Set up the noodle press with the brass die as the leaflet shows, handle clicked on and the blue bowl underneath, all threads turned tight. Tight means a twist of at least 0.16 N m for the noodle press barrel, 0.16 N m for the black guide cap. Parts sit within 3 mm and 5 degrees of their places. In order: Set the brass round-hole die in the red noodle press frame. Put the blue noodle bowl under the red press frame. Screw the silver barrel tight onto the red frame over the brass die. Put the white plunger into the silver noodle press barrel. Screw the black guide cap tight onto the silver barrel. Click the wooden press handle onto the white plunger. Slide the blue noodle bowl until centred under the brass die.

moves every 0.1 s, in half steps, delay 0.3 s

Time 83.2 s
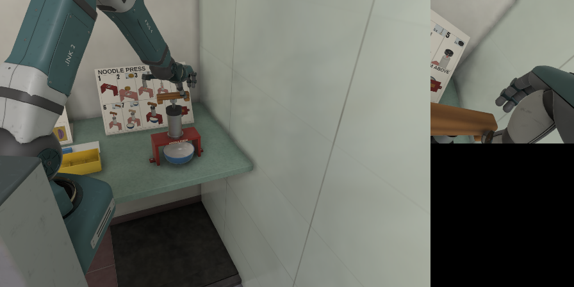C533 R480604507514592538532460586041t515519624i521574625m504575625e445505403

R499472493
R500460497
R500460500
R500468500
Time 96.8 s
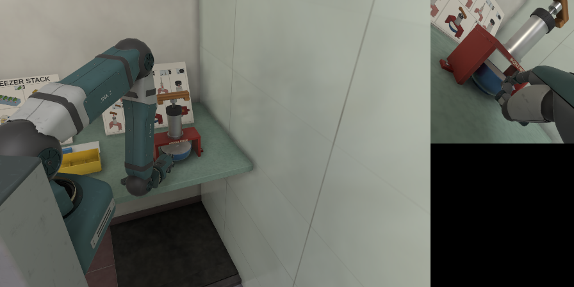C533 R464671469518584550528446580000t532578595i529610622m505540564e454555431

R501500502
R502498480500502500500
R506496462500504500500
R513496455500506500500
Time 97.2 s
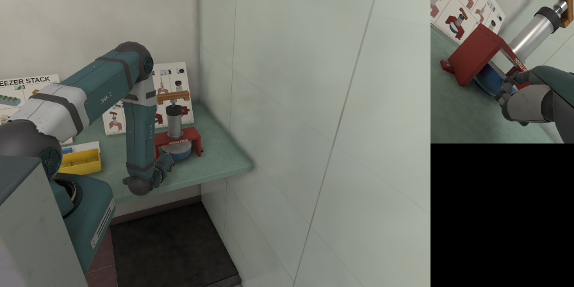C533 R464672472518584551528446579000t532578595i529609622m505540564e454556431

R518492458497508500500i500499500
R517476479491506505500
R512458503485502507500
R512442516481502508500
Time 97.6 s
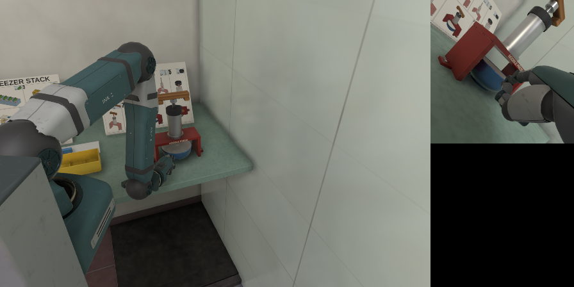C533 R465672466519584551530446578000t532578595i529611621m505540564e456556431

R515434519476502508500
R515432519475500510500
R512432519476500508500
R512434521477500510500
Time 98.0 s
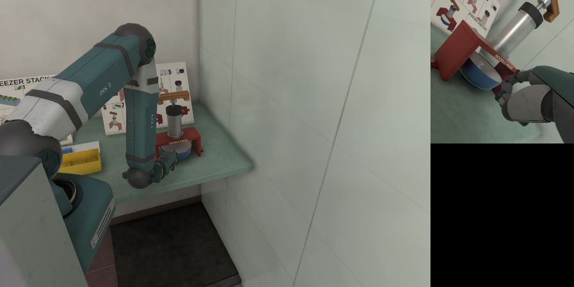C533 R468664464517589542534455582000t532578595i529609621m505540564e457542426

R512436521477502510500
R511440517479502509500
R510452513483500508500
R506472508490500503500
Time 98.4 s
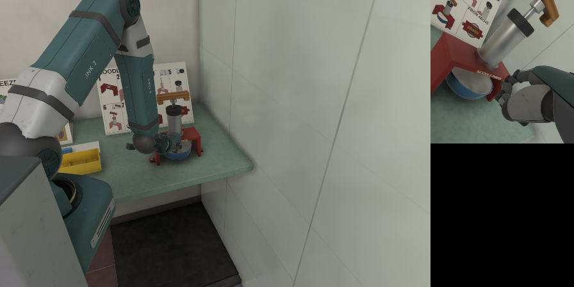C533 R471649468511596525537473589000t532578595i529609621m505540564e452519415

R502492503496500501500
hold
hold
R493486488
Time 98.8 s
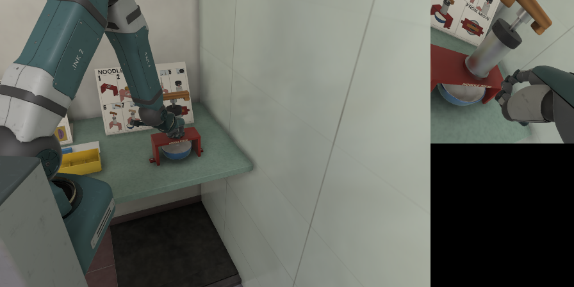C533 R472639470506599513539486591000t532578595i529609621m505540564e449509406

R488470474
R487464467
R487468470
R492482483
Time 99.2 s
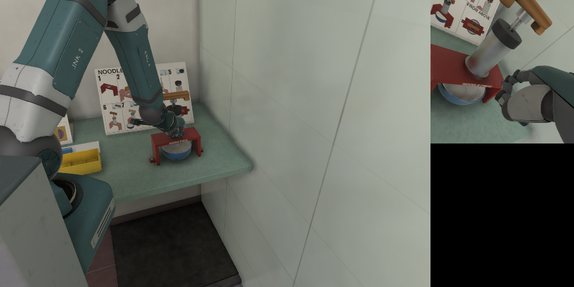C533 R472638470506599513539486591000t532578595i529609621m505540564e449508405

hold
hold
hold
hold
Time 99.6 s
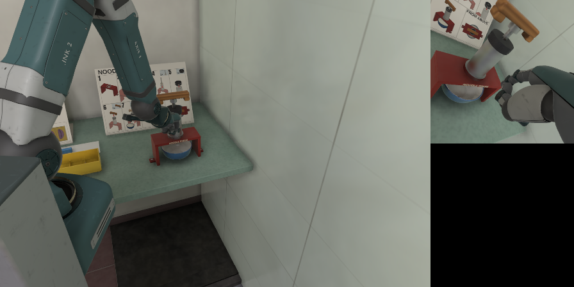C533 R469632464506599513539486591000t532578595i529609621m505540564e446502399

Rt500498502i499500501m500500501
R500500500t499485515i498499501m500498512
Rt494453531i495498503m500510540
Rt488426528i494497503m499541557
Rt486428514i495497502m499565546
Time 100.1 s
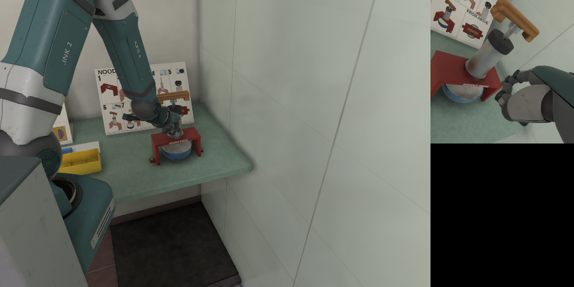C533 R470632464506599513539486591000t532577596i528610621m505540565e446502399

Rt488450499i497497501m499557521
Rt493476495
Rm500511499
Rm500504500
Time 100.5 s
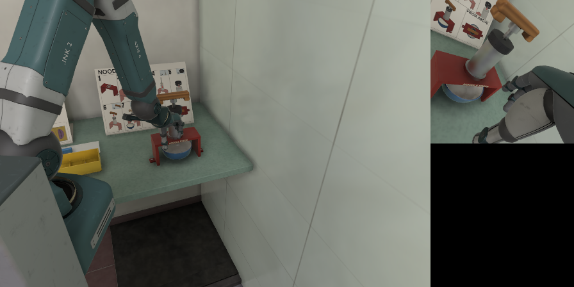C533 R470632464506599513539486591078t520503627i522607624m505586625e446502399

hold
hold
hold
hold
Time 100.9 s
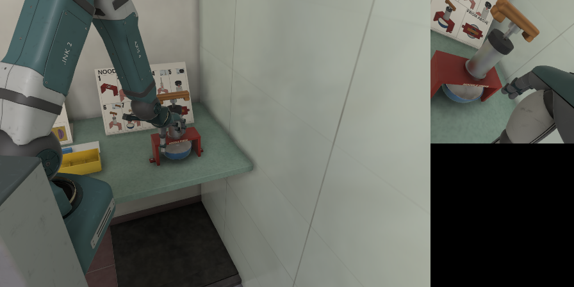C533 R470632464506599513539486591096t516488623i521603625m504606625e446502399

hold
hold
hold
hold
